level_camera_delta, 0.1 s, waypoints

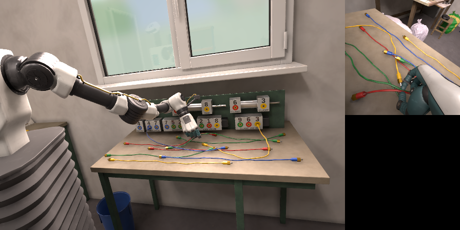R 79 440 980, 33 92 23, 9 22 -97, 0, tips 17 38 106, 20 55 108, 7 45 63, -10 43 56, -22 42 51. Base. Camera 478, -4 29 96, 99 14 0

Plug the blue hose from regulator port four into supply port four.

R500512500500499500501t502509495i501491495m500500501r500500500l500500500 B500500500
